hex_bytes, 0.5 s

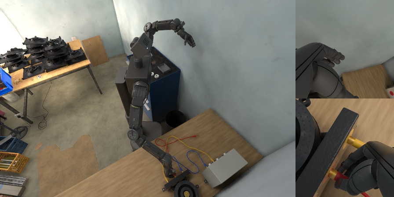R 102 1237 234, 67 73 -7, -68 58 -45, 9, tips 11 26 105, 18 49 106, 2 48 105, -9 36 47, -18 35 43. L 291 625 1060, 12 54 -84, -87 -35 -35, 81, tips 13 10 103, 18 -89 104, 3 -89 105, -11 -90 102, -24 -88 86. Base. Camera 1296, -6 77 64, 100 8 0

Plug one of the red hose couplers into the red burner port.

7F280B7F7800800800FFF7E57A583681183181980982C81080080080080080080080A7FD80F800800800000800800800800800800800800800800800800800800800800800800
